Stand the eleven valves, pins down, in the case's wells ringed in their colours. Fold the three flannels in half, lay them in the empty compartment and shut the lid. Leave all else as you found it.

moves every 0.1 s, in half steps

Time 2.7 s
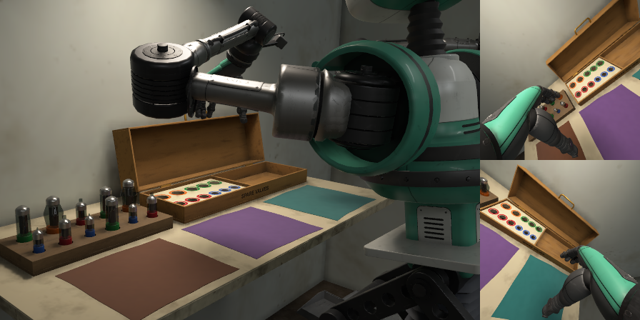C513 R562545586500600501427500568096t515488623i521606624m504606625r487607622l472604602e664493553 L495535521500600500573500431096t515512623i521394624m504394625r487393622l472396602e474511431

hold
E510505
E535518
E569536
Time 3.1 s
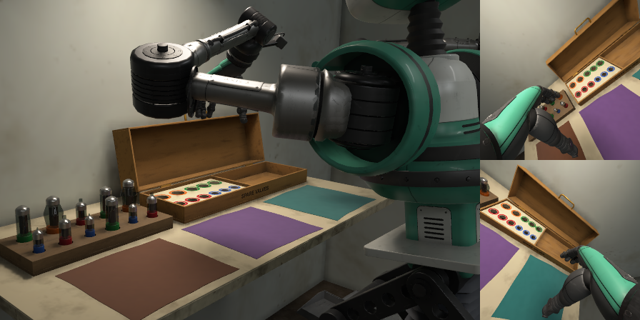C513 R562545586500600501427500568096t515488623i521606624m504606625r487607622l472604602e664493553 L495535521500600500573500431096t515512623i521394624m504394625r487393622l472396602e474511431

E599552
E614560
E610557
E585544
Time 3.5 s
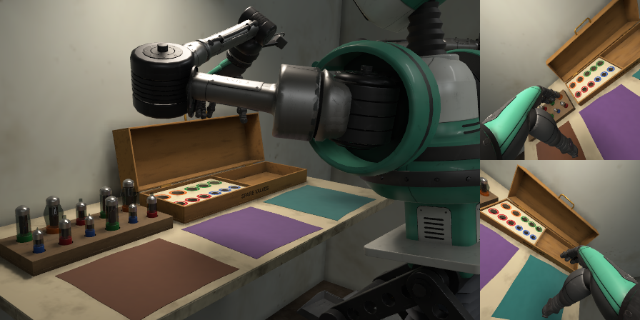C513 R562545586500600501427500568096t515488623i521606624m504606625r487607622l472604602e664493553 L495535521500600500573500431096t515512623i521394624m504394625r487393622l472396602e474511431

hold
hold
hold
hold
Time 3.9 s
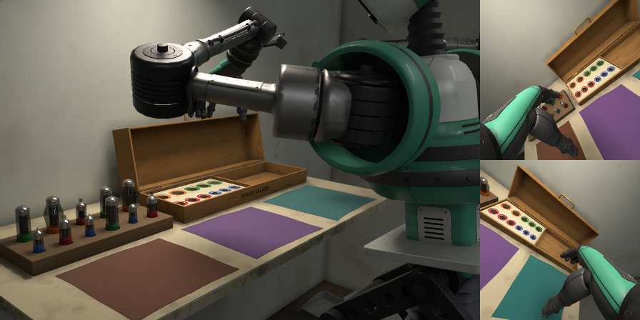C513 R562545586500600501427500568096t515488623i521606624m504606625r487607622l472604602e664493553 L495535521500600500573500431096t515512623i521394624m504394625r487393622l472396602e474511431

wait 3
B501499500
B506495500
B515488500
B523480500
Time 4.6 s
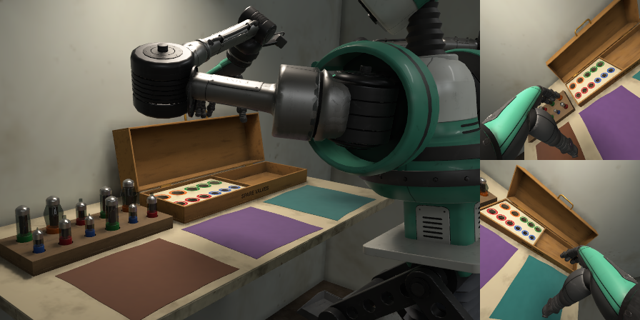C513 R562544588500600501427499568096t515488623i521606624m504606625r487607622l472604602e663492557 L495534523500600500573500431096t515512623i521394624m504394625r487393622l472396602e474511435

L498504512 B530475500
B534471501
B537470501
B536470501
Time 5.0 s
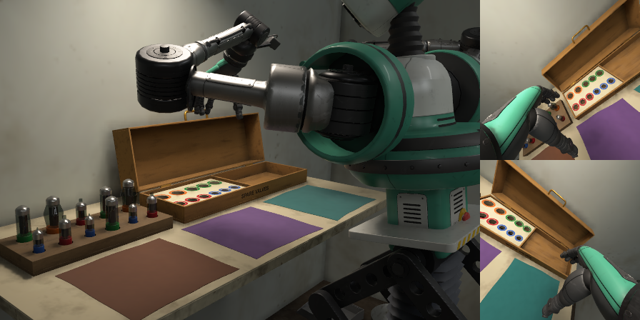C513 R559545607500600500427500568096t515488623i521606624m504606625r487607622l472604602e661493575 L493535542500600499573500432096t515512623i521394624m504394625r487393622l472396602e471511452

B533472500
B528476500
B522481500
B514488500
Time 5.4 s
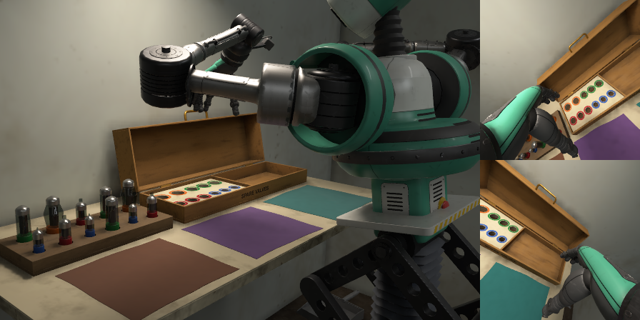C513 R557545624500600500427500568096t515488623i521606624m504606625r487607622l472604602e659492591 L491535558500600499573499432096t515512623i521394624m504394625r487393622l472396602e470511468

hold
hold
B500500500
hold
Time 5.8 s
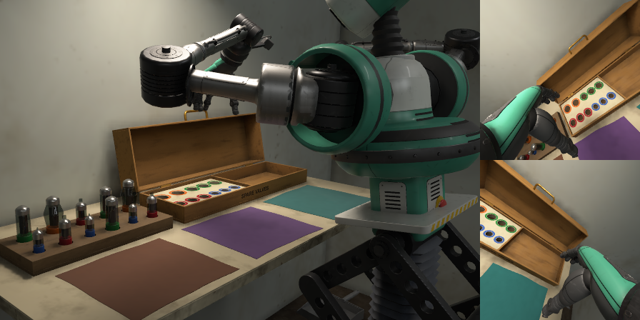C513 R557544624500600501427500568096t515488623i521606624m504606625r487607622l472604602e659492593 L491534559500600500573500432096t515512623i521394624m504394625r487393622l472396602e469511470

Li501500500r500511501l500502501
Li502500500m501500500r500542494l502524507
Li502500500m502500500r502563467l506554496
Lr503550448l507560468
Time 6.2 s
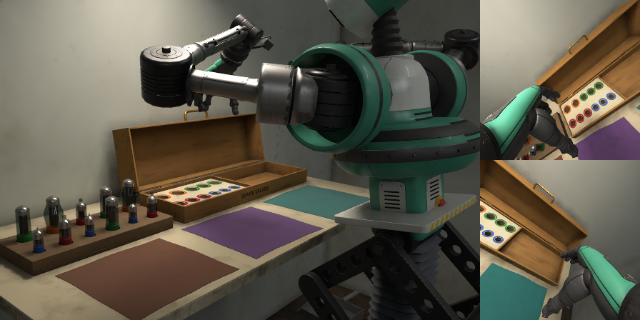C513 R557545625500600500427500568096t515488623i521606624m504606625r487607622l472604602e659493593 L491535560500600499573499432096t515512623i523395624m505394625r488438613l474424609e469511471

Ll505538455
Ll501511465
Ll500500486
Li501502501r500499495l500499494
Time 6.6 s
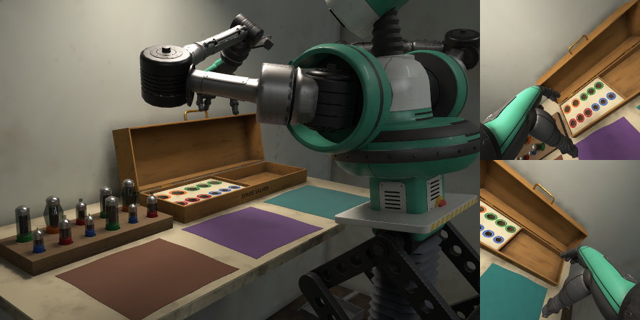C513 R557545625500600501427500568096t515488623i521606624m504606625r487607622l472604602e659492593 L491535560500600500573500432096t515512623i523394624m506394625r490461571l478462563e469511470

L494500496t500494501i501509501m500506500
L485502489t500489501i500514501m500512500
L471506477t500488501i500512500m500512500
L456512468t500487500i500510500m500512500
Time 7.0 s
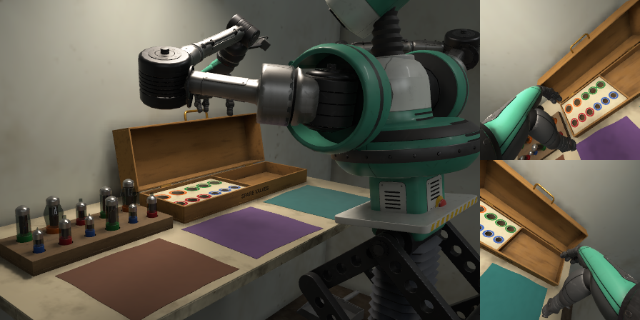C513 R557545625500600501427500568096t515488623i521606624m504606625r487607622l472604602e659492593 L487535558500600500573500432081t515502624i524408626m506405625r490460566l479461560e469512467

L439516458500498500500t500488500i500510500m500512500
L427518450t500494500i500504500m500510500
L421518446t500494500i500504500m500505500
L420518445t500496500i500501500m500501500
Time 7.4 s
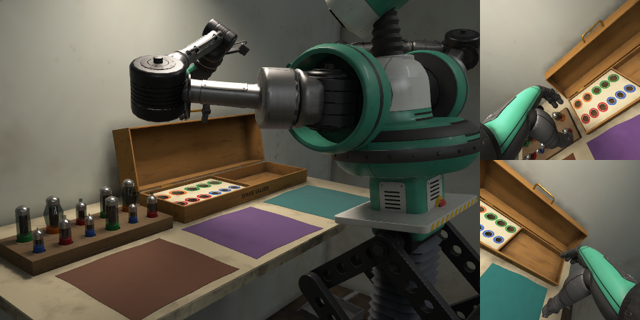C513 R557545625500600500427500568096t515488623i521606624m504606625r487607622l472604602e659493593 L473539548500600500573500432061t515491624i524416626m506417625r490460566l479461560e468516453

L419520443498498501500t500488499i500506499m500504499r500500498l500499498e511508428
L418520444t500499500i500501500m500501500r500500499l500499500e514504431
L418518445r500500501
L418518444501498502500r500500501
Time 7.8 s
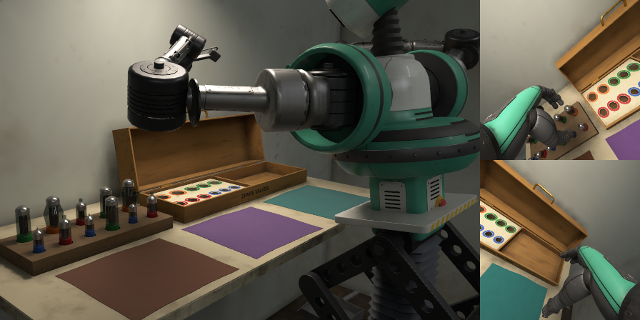C513 R557545625500600500427500568096t515488623i521606624m504606625r487607622l472604602e659492593 L456543537500600499574499433054t515487624i524419625m506418625r490460566l478460559e471518438

L419520443
L419520443500498500500
L418520445500498500500
L418520445
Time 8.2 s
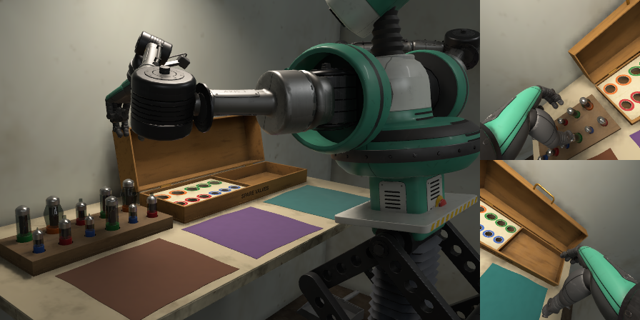C513 R557545625500600500427500568096t515488623i521606624m504606625r487607622l472604602e659492593 L439547525500600500575499434056t515488624i524418626m506418625r490460566l478460560e475520428

L420520445
L419518443500498500500
L418518444
L418520445499498503500
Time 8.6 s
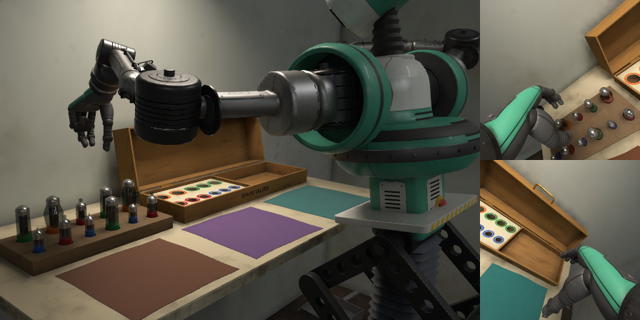C513 R557545625500600501427500568096t515488623i521606624m504606625r487607622l472604602e659492593 L421551514501600500575499434056t515488624i524418626m506418625r490460566l478460560e477521424

L420522445499498503500
L420524445
L420528449500498500500e498502505
L422534453e493500514
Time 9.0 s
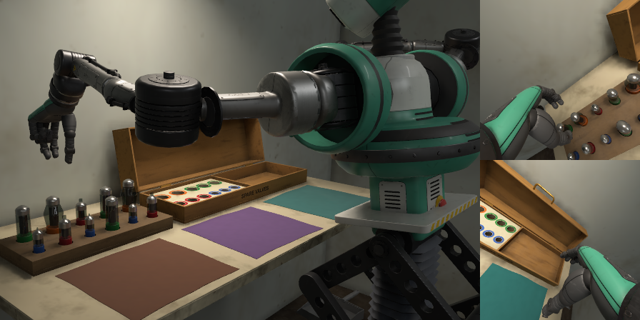C513 R557545625500600501427500568096t515488623i521606624m504606625r487607622l472604602e659492593 L404556503500600500576500435056t515488624i524418626m506418625r490460566l478460560e477521424

L423542456
L428550463
L437552470
L449546478
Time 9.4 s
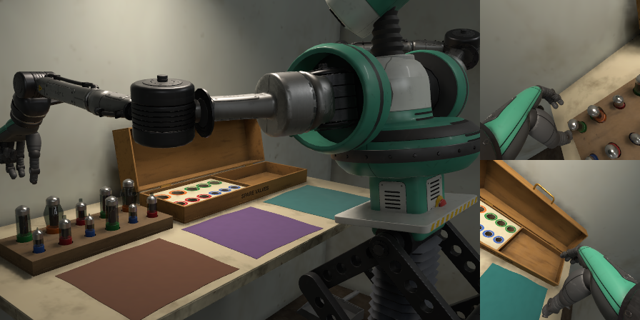C513 R557545625500600501427500568096t515488623i521606624m504606625r487607622l472604602e659492593 L389566495501600500576499435056t515488624i524418626m506418625r490460566l478460560e474523430

L465534484
L476522490
L487512495
hold
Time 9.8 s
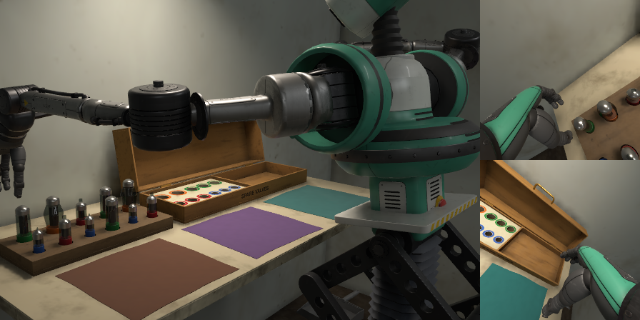C513 R557545625500600501427500568096t515488623i521606624m504606625r487607622l472604602e659492593 L383572493500600500576500435056t515488624i524418626m506418625r490460566l478460560e472525434

hold
hold
hold
L507508501
L515518505
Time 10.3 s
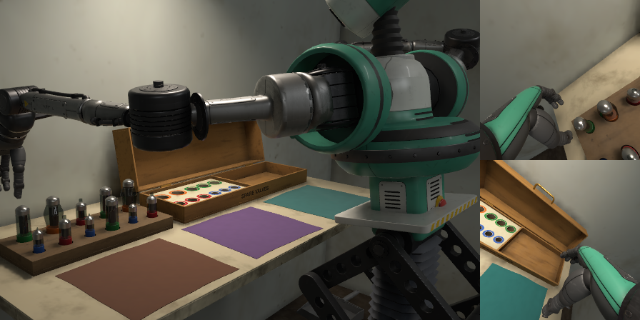C513 R557545625500600501427500568096t515488623i521606624m504606625r487607622l472604602e659492593 L383572493500600500576500435056t515488624i524418626m506418625r490460566l478460560e473525433

L521528504
L521536504
L516538502
L510536502
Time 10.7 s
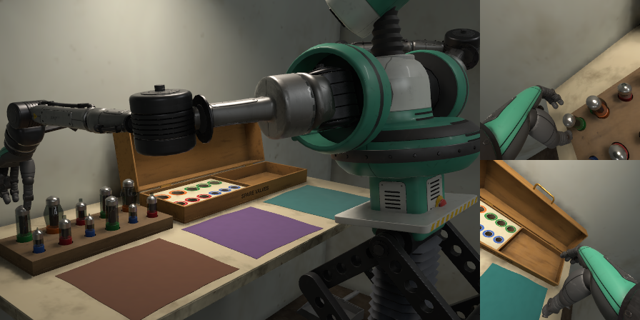C513 R557545625500600501427500568096t515488623i521606624m504606625r487607622l472604602e659492593 L387579494500600500576500435056t515488624i524418626m506418625r490460566l478460560e474527430

L505534502
L502534499
L500528500
L500522500
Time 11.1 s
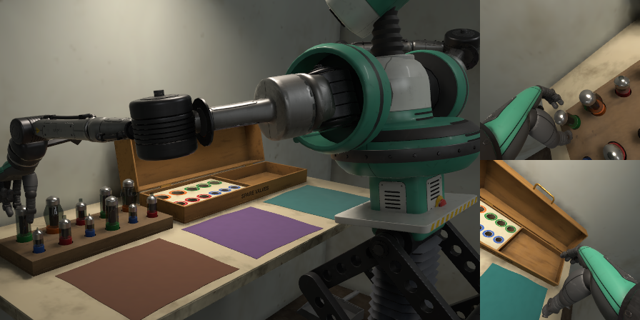C513 R557545625500600501427500568096t515488623i521606624m504606625r487607622l472604602e659492593 L388586494500600500576500436056t515488624i524418626m506418625r490460566l478460560e474529430

hold
L500504500
hold
hold
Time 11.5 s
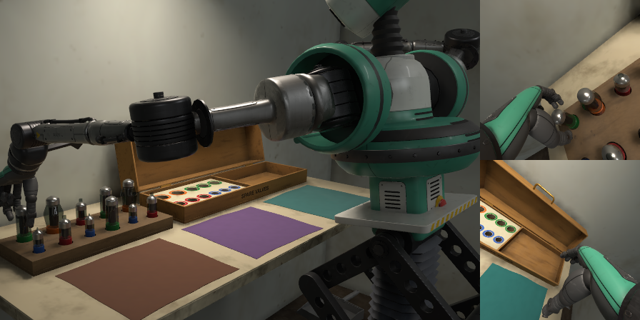C513 R557545625500600501427500568096t515488623i521606624m504606625r487607622l472604602e659492593 L388588494500600500576500435056t515488624i524418626m506418625r490460566l478460560e474529431

Lt500497500i500503500m500503500
Lt500494500i500505500m500505500
Li500505500
Lt500496500i500505500m501505500
Lt500496500i500506500m501505500
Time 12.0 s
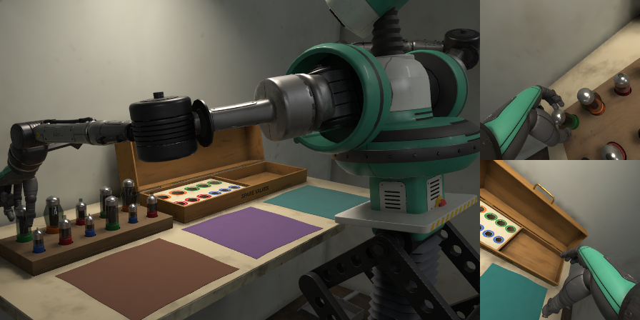C513 R557545625500600501427500568096t515488623i521606624m504606625r487607622l472604602e659492593 L388588494500600500576500435045t515483624i524424626m506423625r490460566l478460560e474529431

Lt500496500i500506500m500505500
Lt500496500i500506500m500505500
Lt500496500i500506500m500505500
Lt500496500i500506500m500505500
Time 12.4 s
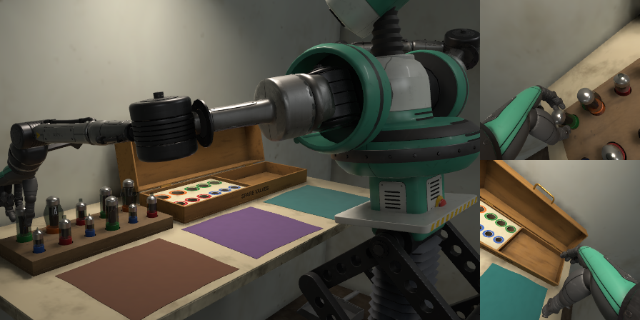C513 R557545625500600501427500568096t515488623i521606624m504606625r487607622l472604602e659492593 L388588494500600500576500435033t515478624i524431626m506430625r490460566l478460560e474529431

Lt500496500i500506500m500505500
Lt500496500i500506500m500505500
Lt500498500i500506500m500505500
Lt499500500i500501499m500505500
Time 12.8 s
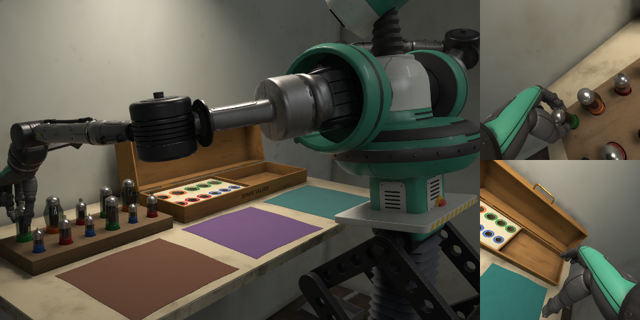C513 R557545625500600501427500568096t515488623i521606624m504606625r487607622l472604602e659492593 L388588494500600500576500435025t515476625i524437626m506436625r490460566l478460560e474529431

Lm500505500
Lt500495499i499505499m500501499
Lt501488498i499508499m500502499r500500498l501500498
Lt501486497m500503498r500500497
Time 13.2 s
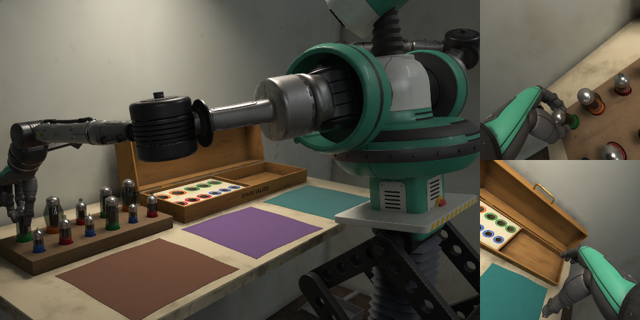C513 R557545625500600501427500568096t515488623i521606624m504606625r487607622l472604602e659492593 L388588494500600500576500435024t515476625i524438626m507438625r490460566l479460559e474529431

Li499507498m500504498r500500497l501500497
Lr500500497
Lt502488497i498508497m499505498r500500497l500500498
Lr500500497l500500498
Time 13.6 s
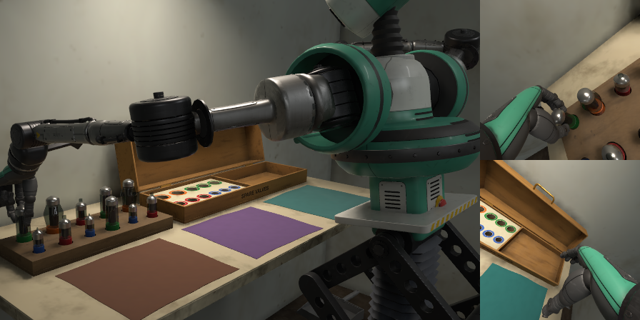C513 R557545625500600501427500568096t515488623i521606624m504606625r487607622l472604602e659492593 L388588494500600500576500435023t514475624i524438626m506438625r490460561l479460556e474529431

L500498500t502487497r500500497l500500498
L500490500r500500497l500499498
L500480500t502486497i499509498l500499498
L500472500r500499498l500499498
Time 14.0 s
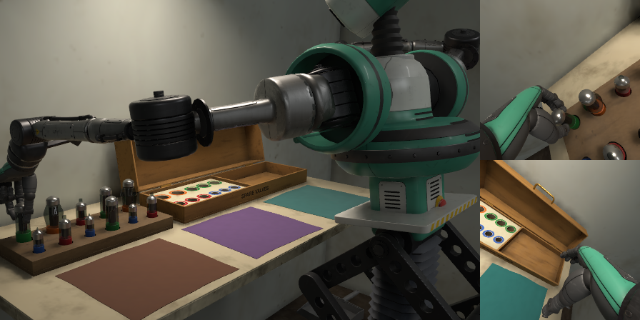C513 R557545625500600501427500568096t515488623i521606624m504606625r487607622l472604602e659492593 L388586494500600500576500436022t515475624i524438626m506438625r490460558l479459553e474529430

L501468502l500499498
L500466500i498509497m500505498r499499499
L500466500t502485497r499499499l500499499
L500456500i498510497
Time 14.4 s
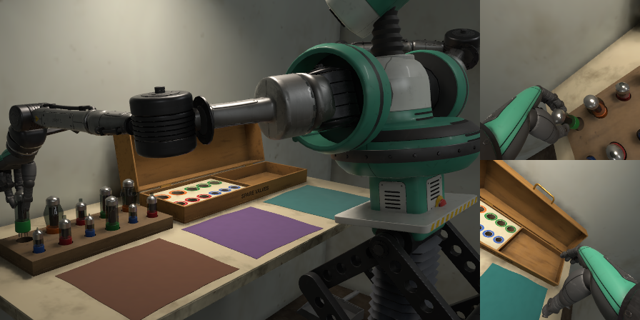C513 R557545625500600501427500568096t515488623i521606624m504606625r487607622l472604602e659492593 L388579494500600500576500435022t515475625i524439626m506438625r490459557l478458551e474527430

L500444500r500499499
L500430500t503484496r500498499
L500424500i498510496e498476501
L500430500i498511496m500506498
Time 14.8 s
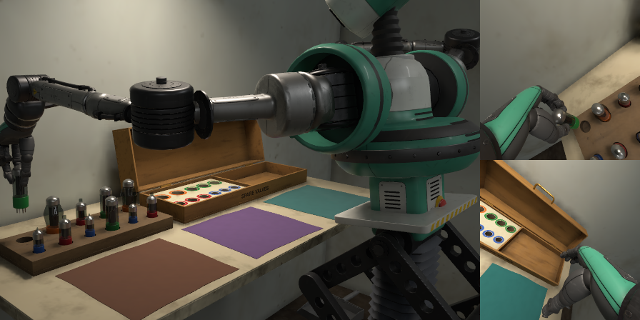C513 R557545625500600501427500568096t515488623i521606624m504606625r487607622l472604602e659492593 L388564494500600500576500435022t515475625i525439626m506438625r490457556l478458551e474524430

L500442500
L500460500
L500476500
L500488500
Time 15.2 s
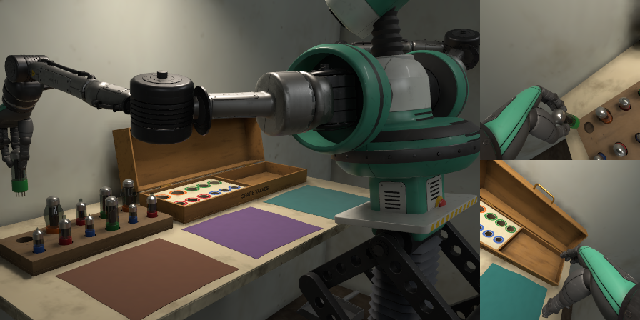C513 R557545625500600501427500568096t515488623i521606624m504606625r487607622l472604602e659493593 L388557494500600500576500435022t515475625i525439626m506438625r490457556l478458551e474522430

hold
hold
hold
L508500508
L517500519
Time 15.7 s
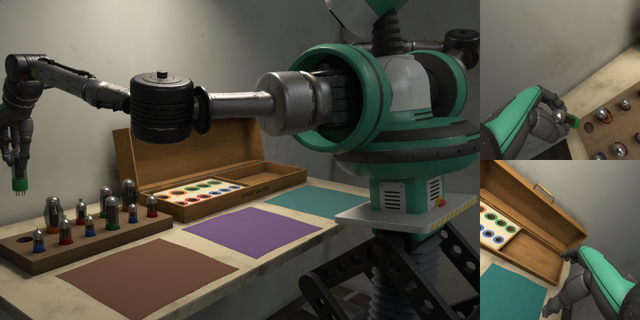C513 R557545625500600501427500568096t515488623i521606624m504606625r487607622l472604602e659493593 L388557495500600500576500435022t515475625i525439626m506438625r490457556l478458551e474521430

L529498533
L541498546
L552498561
L560498570
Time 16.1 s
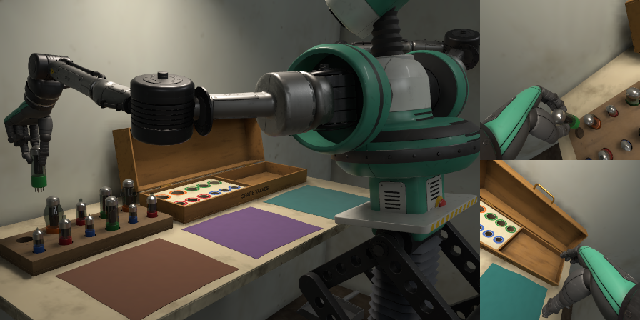C513 R557545625500600501427500568096t515488623i521606624m504606625r487607622l472604602e659493593 L395557502500600500576500435022t515475625i525439626m506438625r490457556l478458551e474522430

L564498575
L564498575e495496513
L564500575
L565498577
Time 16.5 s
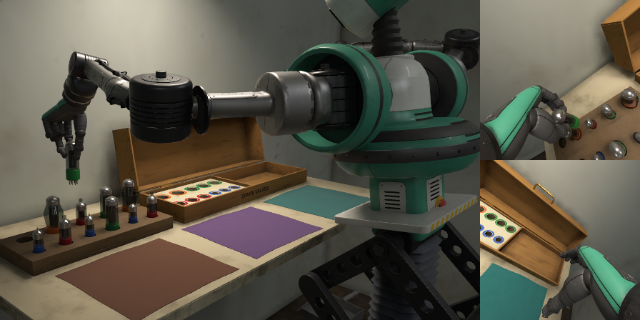C513 R557545625500600501427500568096t515488623i521606624m504606625r487607622l472604602e659492593 L410557519500600500576500435022t515475625i525439626m506438625r490457556l478458551e473522432

L565500577
L565498577502500499500
L566498574i497512496m500504498
L566498574e488498544
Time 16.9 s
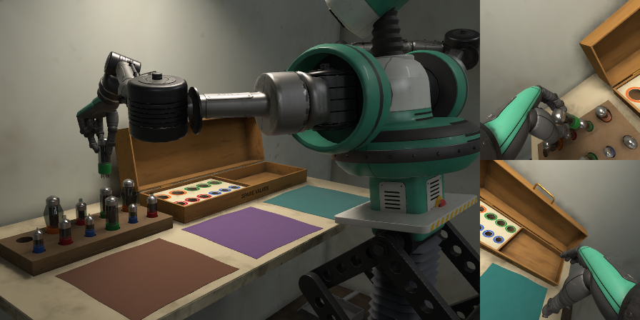C513 R557545625500600501427500568096t515488623i521606624m504606625r487607622l472604602e659492593 L424557535500600500576500436022t515475625i525439626m506438625r490457556l478458551e470523440

L564500575e489496550
L565500577e490498554
L564500575e492500558
L564502575e493500561
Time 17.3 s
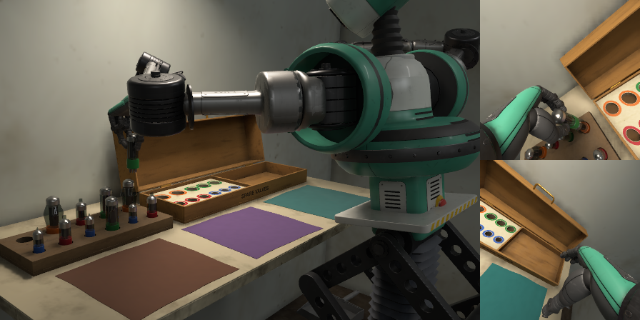C513 R557545625500600501427500568096t515488623i521606624m504606625r487607622l472604602e659492593 L437557551500600500576500436022t515475625i524439626m506438625r490457556l478458551e468522451

L564502575
L563504578
L563506578
L562510576
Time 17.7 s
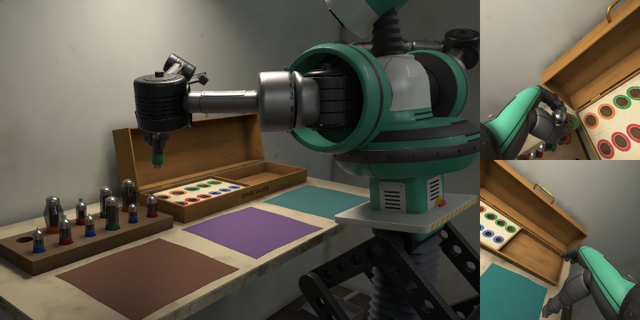C513 R557545625500600501427500568096t515488623i521606624m504606625r487607622l472604602e659492593 L451558567500600500577500436022t515475625i524439626m506438625r490457556l478458551e468523466

L560512577e512500575
L559514577e517498575
L559512579e522500578
L559516579e526504578
